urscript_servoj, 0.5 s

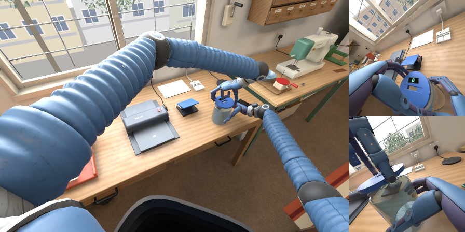R joints 42 16 -36 53 107 -65 -12, 814 -28 51, -49 79 -37, 85 52 0, 99, tips 15 -19 142, 23 94 142, 6 96 142, -11 94 137. L joints 88 4 -110 65 79 -103 151, 813 -27 158, 0 -1 -100, 0 -100 1, 97, tips 15 13 142, 24 -99 142, 6 -99 142, -9 -36 58. Torso joints 476. Camera 75 23 764, 65 22 -73, 31 -95 0
servoj([0.7301, 0.2732, -0.6245, 0.9262, 1.8662, -1.1382, -0.2011]) # right
rq_move(38) # right
set_thumb([0.015, -0.019, 0.142]) # right
set_index([0.023, 0.094, 0.142]) # right
set_middle([0.006, 0.096, 0.142]) # right
set_ring([-0.011, 0.094, 0.137]) # right
servoj([1.5410, 0.0731, -1.9187, 1.1302, 1.3803, -1.7994, 2.6357]) # left
rq_move(41) # left
set_thumb([0.015, 0.013, 0.142]) # left
set_index([0.024, -0.099, 0.142]) # left
set_middle([0.006, -0.099, 0.142]) # left
set_ring([-0.009, -0.036, 0.058]) # left
set_torso([0.476])

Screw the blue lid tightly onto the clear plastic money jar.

servoj([0.7309, 0.2734, -0.6256, 0.9256, 1.8651, -1.1386, -0.1986]) # right
rq_move(73) # right
set_thumb([0.016, -0.008, 0.145]) # right
set_index([0.022, 0.085, 0.142]) # right
set_middle([0.006, 0.092, 0.142]) # right
set_ring([-0.010, 0.091, 0.137]) # right
servoj([1.5093, 0.0642, -1.9230, 1.1079, 1.3587, -1.7803, 2.6363]) # left
rq_move(74) # left
set_thumb([0.015, 0.000, 0.144]) # left
set_index([0.024, -0.092, 0.142]) # left
set_middle([0.006, -0.092, 0.142]) # left
